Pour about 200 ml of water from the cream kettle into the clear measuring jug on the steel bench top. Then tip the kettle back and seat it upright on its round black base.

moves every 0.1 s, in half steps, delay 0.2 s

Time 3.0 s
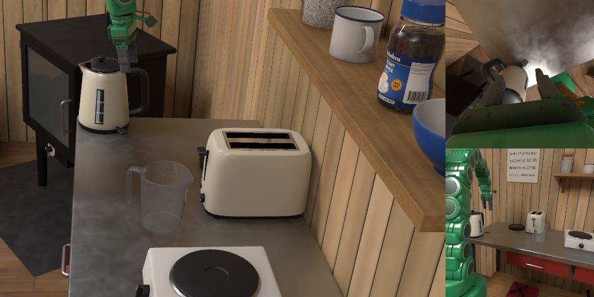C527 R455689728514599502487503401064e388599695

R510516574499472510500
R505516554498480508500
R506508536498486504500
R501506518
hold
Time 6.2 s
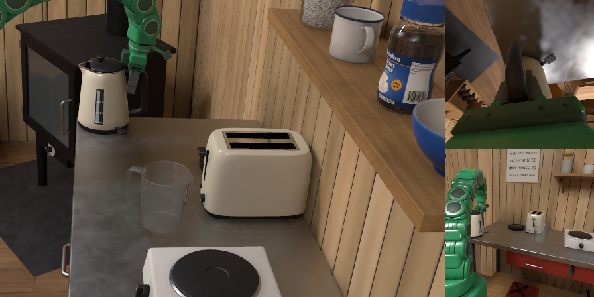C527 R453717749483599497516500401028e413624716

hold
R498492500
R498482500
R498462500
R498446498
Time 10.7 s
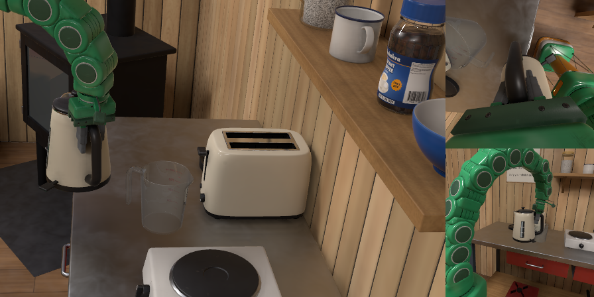C527 R445696608493599513412500453028e389602613

R500486400504530502500e503516440
R506488399504530500500e507520442
R517490401502530500500e519524445
R525488404504530502500e533528448
R537490410504532502500e541532452
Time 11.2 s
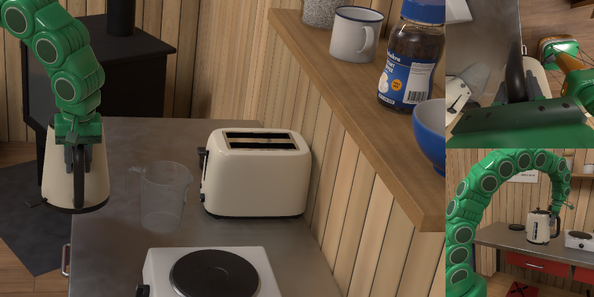C527 R443694580498599514402501479028e387606597

R547492415502534500500e552540455
R556490427500534500500
R561492439502532500500
R564490454498528500500
R558488467492524502500
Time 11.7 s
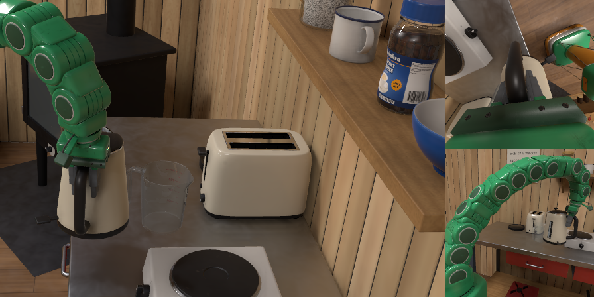C527 R453693556501599514401500510028e399614586

R551478483488518503500
R542472496486514503500
R529464508480508505500
R519458517476504507500
R513458525474500509500
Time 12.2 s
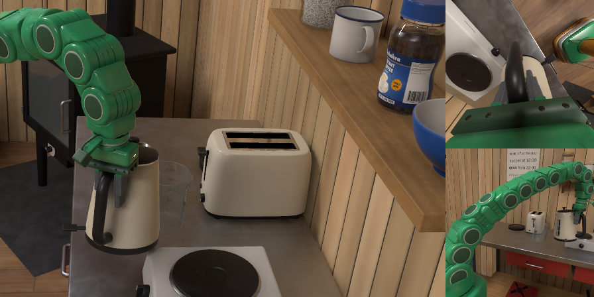C527 R467690547501600501405500532028e414622588

R514458529472500510500
R512460531472500510500
R510462534474498509500
R512470535472498510500
R512474535472500510500
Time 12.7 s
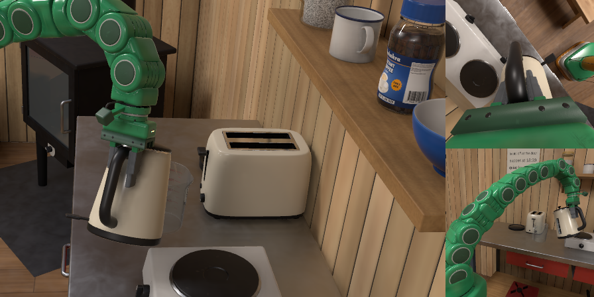C527 R471681552490595471406500534028e419615606

R512474527474500507500
R509476522474498507500
R505480514476500507500
R500484508480500507500
R500484502480500505500
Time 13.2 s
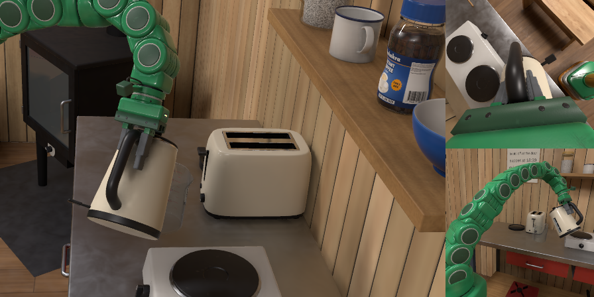C527 R473676559482582446406501533028e424615623

R500484500480500505500
R500484504478500507500
R500486506478500507500
R503488512478500507500
R505490514480500507500
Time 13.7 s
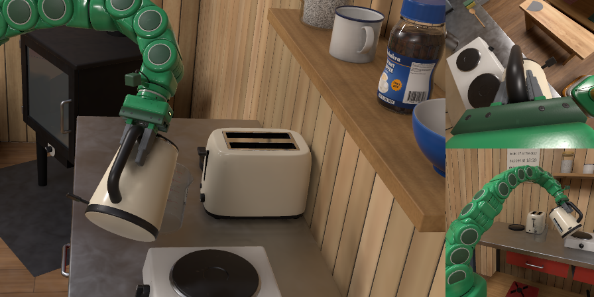C527 R473674559477570432406501533028e427619632

R505492518482500507500
R505492518482500507500
R507494520484500505500
R507496520486500503500
R505496518488500505500
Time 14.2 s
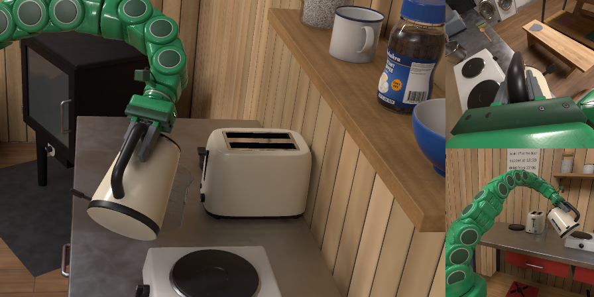C527 R474673563473554420405500533028e431624641

R503494512490500505500
R502494508492500502500
R502496506494500502500
hold
R500494502496500500500
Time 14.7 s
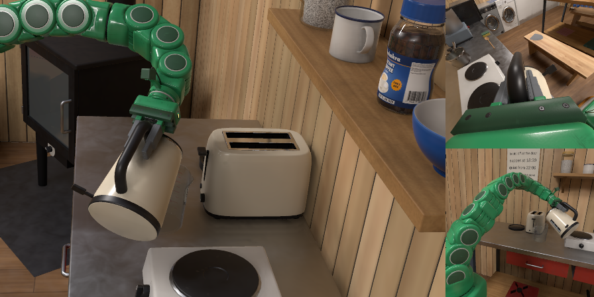C527 R476673566472546416405501532028e433629646

hold
hold
R500496504494500502500
R502494508490500503500
R503492510488500505500
